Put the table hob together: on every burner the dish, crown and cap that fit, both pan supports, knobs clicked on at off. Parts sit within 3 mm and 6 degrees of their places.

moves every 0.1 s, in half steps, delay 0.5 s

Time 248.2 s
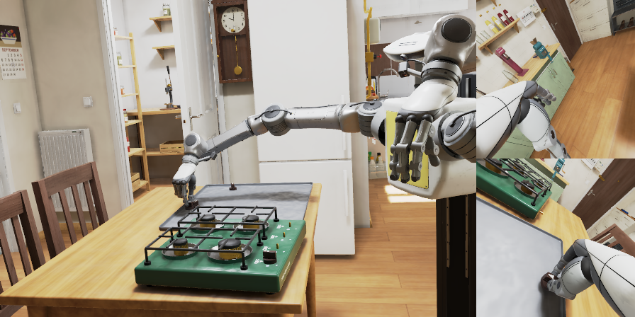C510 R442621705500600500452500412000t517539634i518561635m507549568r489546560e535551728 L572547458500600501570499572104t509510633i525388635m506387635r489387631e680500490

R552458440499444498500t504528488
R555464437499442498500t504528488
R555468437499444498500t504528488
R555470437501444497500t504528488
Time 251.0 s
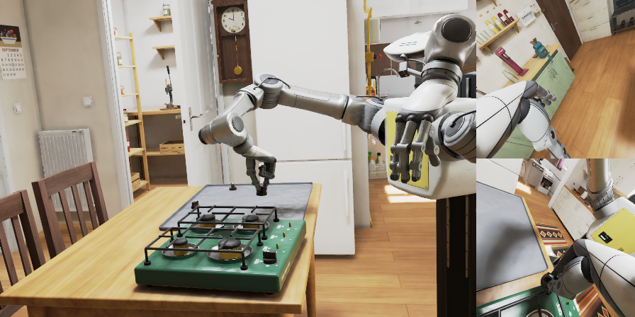C510 R514593623501600501582499558000t517539634i518561635m507549568r489546560e524520680 L572547458500600501570499572104t509510633i525388635m506387635r489387631e680500491

R537546458500462500500
R525546475500476500500
R513538490500488500500
R505526497
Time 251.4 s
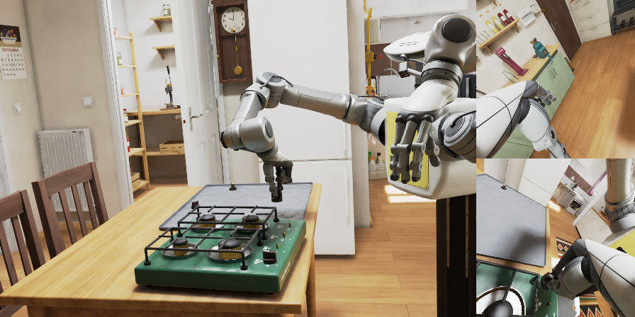C510 R524596612500600501556499583000t517539634i518561635m507549568r489546560e525519668 L572547458500600501570499572104t509510633i525388635m506387635r489387631e680500491

R502512499
hold
hold
hold
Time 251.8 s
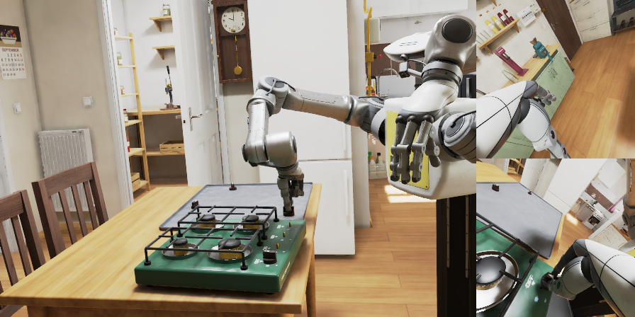C510 R530605605500600502533498594000t517539634i518561635m507549568r489546560e525523655 L572547457500600501570499572104t509510633i525388635m506387635r489387631e680500491

hold
hold
R501500502
hold
R501500502
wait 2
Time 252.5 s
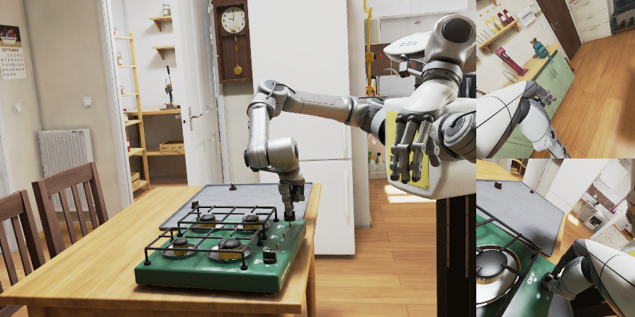C510 R530608605500600502533498594000t517539634i518561635m507549568r489546560e525525654 L572547458500600501570499572104t509510633i525388635m506387635r489387631e680500491

R501500502
R501502502
R501506502
R501508502
R503510501
R503510501
R503512501
R503512501
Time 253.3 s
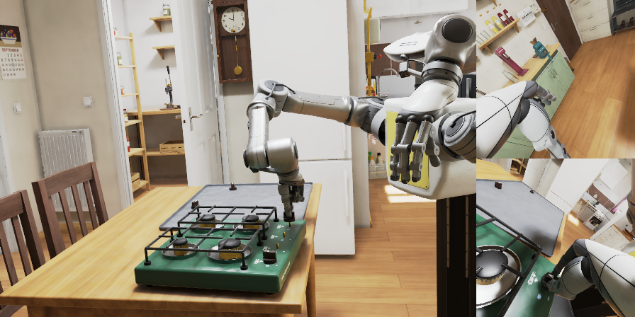C510 R530609605500600502533498594000t517539634i518561635m507549568r489546560e525525654 L572547458500600501570499572104t509510633i525388635m506387635r489387631e680500491

R503510501
R501510502
hold
R501504502
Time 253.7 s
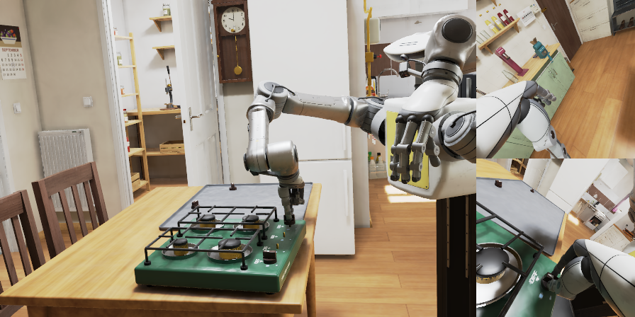C510 R530611605500600502533498594000t517539634i518561635m507549568r489546560e524527654 L572547458500600501570499572104t509510633i525388635m506387635r489387631e680500491

hold
hold
R501506502
R501508502
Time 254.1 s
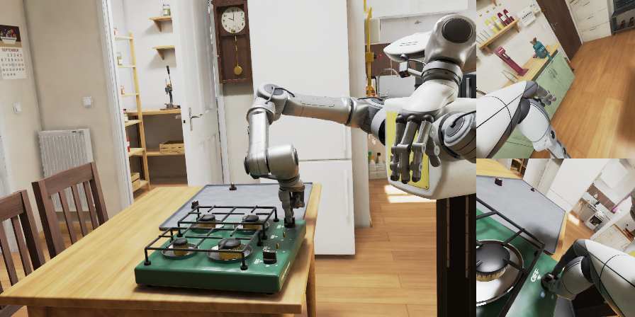C510 R530613605500600502533498594000t517539634i518561635m507549568r489546560e524528654 L572547458500600501570499572104t509510633i525388635m506387635r489387631e680500491

R501512502
R501516502
hold
Rt503528488
R499508503t503528488
R499500503t503528488
R501494502t503528488
R501488502t503528488
Rt503528488
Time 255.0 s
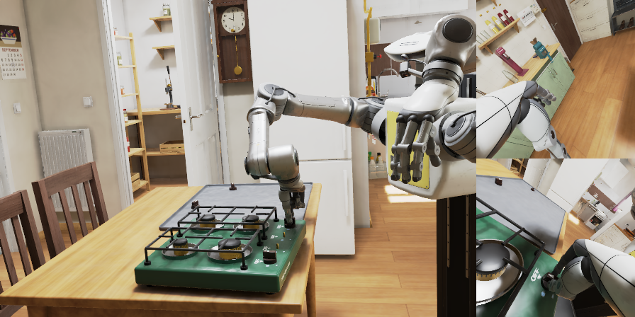C510 R530613605500600502533499594000t517540634i518561635m507549568r489546560e524528653 L572547458500600501570499572104t509510633i525388635m506387635r489387631e680500490

Rt503528488
Rt503528488
R501490502t503528488
Rt502522492i503479491
R501492502t501508498i501493498
